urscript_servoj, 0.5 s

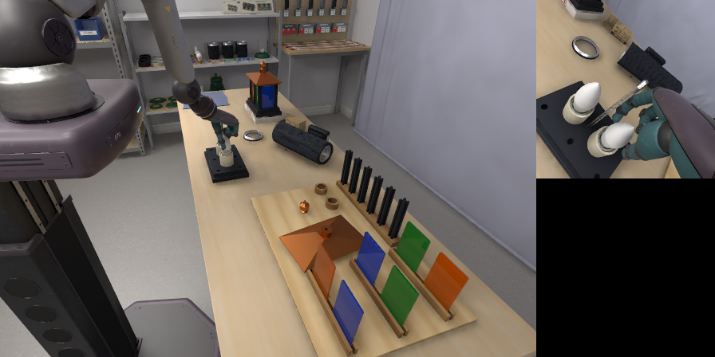R joints -71 62 -6 110 30 -30 3, 296 409 120, 1 3 -100, 81 58 3, 13, tips -4 28 125, 33 66 125, 7 45 70, -10 42 61, -22 41 56. Torso joints 841. Base. Camera 367 -487 578, 7 82 -56, 100 -8 1
servoj([-1.2352, 1.0846, -0.1052, 1.9280, 0.5290, -0.5156, 0.0482])
rq_move(221)
set_thumb([-0.004, 0.028, 0.125])
set_index([0.033, 0.066, 0.125])
set_middle([0.007, 0.045, 0.070])
set_ring([-0.010, 0.042, 0.061])
set_little([-0.022, 0.041, 0.056])
set_torso([0.841])
set_base([0.000, 0.000, 0.0000])

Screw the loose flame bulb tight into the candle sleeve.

rq_move(255)
set_thumb([0.005, 0.038, 0.124])
set_index([0.027, 0.055, 0.123])
set_middle([0.007, 0.045, 0.069])
set_little([-0.021, 0.041, 0.055])
set_base([0.000, 0.000, -0.0001])
